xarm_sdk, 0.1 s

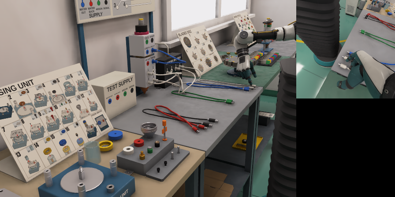R 261 -409 41, -45 -9 -89, 22 95 -21, 50, tips 15 3 124, 15 92 125, 6 44 74, -10 40 66, -21 39 60. Base. Camera 295 1326 548, 29 -89 -34, -95 -30 -4
arm.set_servo_cartesian([261.1, -409.1, 41.4, -166.6, -23.8, 161.2])
arm.set_gripper_position(443)
arm.move_thumb(14.9, 2.6, 124.1)
arm.move_index(14.8, 91.6, 125.3)
arm.move_middle(6.1, 43.5, 74.1)
arm.move_ring(-9.7, 40.5, 65.7)
arm.move_little(-21.4, 39.0, 59.6)
base.move(0.0, 0.0, 0.0)

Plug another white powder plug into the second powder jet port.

arm.set_servo_cartesian([259.2, -409.7, 33.0, -165.5, -24.2, 161.1])
arm.set_gripper_position(445)
arm.move_thumb(15.3, 2.2, 123.8)
arm.move_index(14.8, 91.7, 125.3)
arm.move_middle(5.8, 43.8, 73.3)
arm.move_ring(-9.7, 40.6, 65.3)
arm.move_little(-20.7, 38.8, 59.4)
base.move(0.0, 0.1, 0.0)
